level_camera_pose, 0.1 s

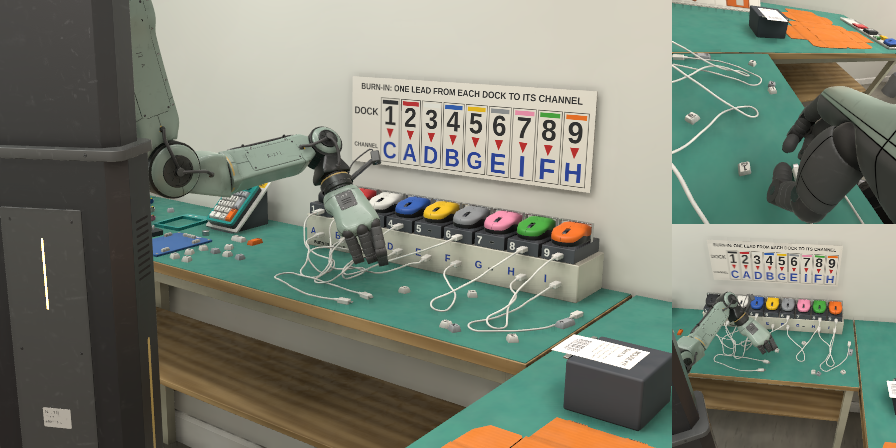R 86 489 1643, 35 93 7, 15 2 -99, 6, tips 22 38 129, 24 75 131, 8 52 89, -14 48 79. Base. Camera 552, 0 24 97, 100 0 0
R522622661535593507515502401006t500500500i500500500m500500500r500500500 B500500500

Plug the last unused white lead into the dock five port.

R511625655536593502500502400006i499501500
